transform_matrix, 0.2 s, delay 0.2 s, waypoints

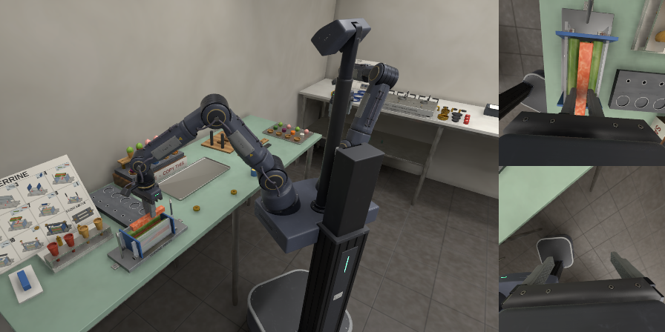R 386 -405 315, 0 0 -100, 0 -100 0, 110. L 185 650 135, 0 0 -100, 87 48 0, 20. Base. Camera -797 742 888, 77 -40 -50, -44 -90 3
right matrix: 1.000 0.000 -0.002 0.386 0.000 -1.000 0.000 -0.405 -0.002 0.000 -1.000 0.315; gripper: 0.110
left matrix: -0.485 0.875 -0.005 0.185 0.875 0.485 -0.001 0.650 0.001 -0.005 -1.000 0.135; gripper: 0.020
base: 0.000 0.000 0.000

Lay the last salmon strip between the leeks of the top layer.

right matrix: 1.000 0.000 -0.001 0.386 0.000 -1.000 0.000 -0.405 -0.001 0.000 -1.000 0.315
left matrix: -0.476 0.879 0.024 0.179 0.878 0.477 -0.041 0.657 -0.047 0.002 -0.999 0.125; gripper: 0.000
base: 0.000 0.001 0.001
